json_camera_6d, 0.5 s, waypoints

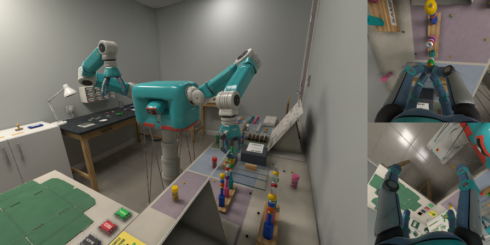R -360 -160 910, 5 95 30, 85 12 -52, 126, tips 0 -73 123, 72 0 123, 0 72 123, -72 0 123. L 188 126 678, 12 97 21, -96 17 -22, 7, tips 0 11 123, 10 0 123, 0 -10 123, -10 0 123. Base. Camera 496, -5 -95 -29
{"right": {"position": [-0.360, -0.160, 0.910], "rotation": [0.528, -0.274, 0.804, 0.848, 0.118, -0.517], "gripper": 0.126, "thumb": [0.000, -0.073, 0.123], "index": [0.072, 0.000, 0.123], "middle": [0.000, 0.072, 0.123], "ring": [-0.072, 0.000, 0.123]}, "left": {"position": [0.188, 0.126, 0.678], "rotation": [0.245, 0.177, -0.953, -0.962, 0.167, -0.216], "gripper": 0.007, "thumb": [0.000, 0.011, 0.123], "index": [0.010, 0.000, 0.123], "middle": [0.000, -0.010, 0.123], "ring": [-0.010, 0.000, 0.123]}, "base": [0.000, 0.000, 0.000]}

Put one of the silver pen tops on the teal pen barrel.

{"right": {"position": [-0.360, -0.160, 0.910], "rotation": [0.527, -0.274, 0.805, 0.849, 0.118, -0.516], "gripper": 0.126, "thumb": [0.000, -0.073, 0.123], "index": [0.072, 0.000, 0.123], "middle": [0.000, 0.072, 0.123], "ring": [-0.072, 0.000, 0.123]}, "left": {"position": [0.189, 0.132, 0.681], "rotation": [0.246, 0.177, -0.953, -0.962, 0.166, -0.217], "gripper": 0.000, "thumb": [0.000, 0.004, 0.120], "index": [-0.001, 0.000, 0.117], "middle": [0.000, 0.001, 0.117], "ring": [0.000, 0.000, 0.118]}, "base": [-0.001, 0.000, 0.000]}
